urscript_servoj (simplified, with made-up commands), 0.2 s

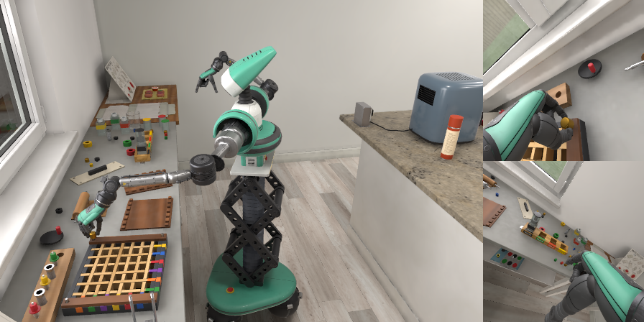R joints 108 106 -65 123 -77 89 -169, 319 -398 332, 1 1 -100, 99 17 1, 72, tips 15 -12 123, 15 105 124, 7 44 75, -10 40 66, -21 39 60. L joints 49 80 -49 66 69 -52 27, 485 680 77, 0 0 -100, -79 -61 0, 10, tips 15 -28 124, 15 -61 126, 7 -45 63, -10 -43 56, -22 -42 50. Torso joints 341. Base. Camera -289 1728 962, 17 -88 -44, -98 -18 -1
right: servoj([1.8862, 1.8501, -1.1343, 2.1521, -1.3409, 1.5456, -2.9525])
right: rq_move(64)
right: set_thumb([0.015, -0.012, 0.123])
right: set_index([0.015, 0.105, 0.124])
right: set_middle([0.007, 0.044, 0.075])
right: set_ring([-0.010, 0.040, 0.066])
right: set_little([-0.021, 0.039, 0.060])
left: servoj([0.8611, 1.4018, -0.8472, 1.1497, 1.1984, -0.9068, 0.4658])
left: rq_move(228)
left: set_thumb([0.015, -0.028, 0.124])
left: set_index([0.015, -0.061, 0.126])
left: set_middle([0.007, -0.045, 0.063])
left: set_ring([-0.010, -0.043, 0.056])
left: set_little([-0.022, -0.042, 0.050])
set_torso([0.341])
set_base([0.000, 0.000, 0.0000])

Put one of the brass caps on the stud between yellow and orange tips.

right: rq_move(65)
right: set_index([0.015, 0.106, 0.124])
left: servoj([0.8506, 1.3975, -0.8512, 1.1441, 1.1983, -0.8920, 0.4690])
left: rq_move(255)
left: set_thumb([0.015, -0.037, 0.122])
left: set_index([0.017, -0.051, 0.123])
set_base([0.000, 0.000, 0.0001])
